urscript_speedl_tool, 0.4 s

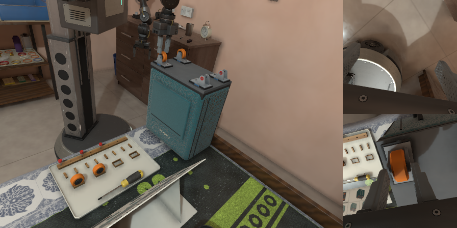R 2 272 923, 0 100 -2, 73 1 68, 33. L -161 544 1589, 0 100 -1, 99 0 -13, 110. Base. Camera 1217, 8 55 83, 99 -15 0

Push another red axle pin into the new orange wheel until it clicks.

speedl(in_tool([-0.043, -0.074, -0.064, 0.09, 0.38, 0.19]), a=5) # right
rq_move(186) # right
speedl(in_tool([0.000, 0.000, 0.000, 0.00, 0.00, 0.00]), a=5) # left
rq_move(0) # left
set_base([0.000, 0.000, 0.000])
